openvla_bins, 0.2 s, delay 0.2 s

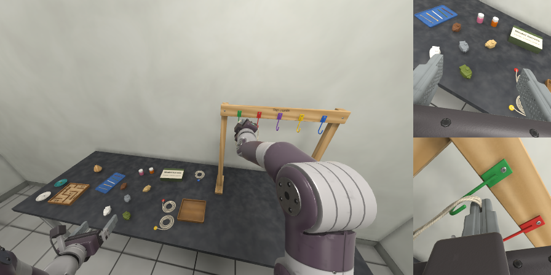R 179 -71 659, 17 -50 85, 44 -73 -52, 2. L -408 328 526, -17 -12 98, 98 -16 15, 94. Base. Head -10 31. Camera 803, 0 -86 -52

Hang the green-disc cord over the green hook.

128 134 132 133 115 150 0 128 128 128 128 128 128 255 128 128 128 128 128
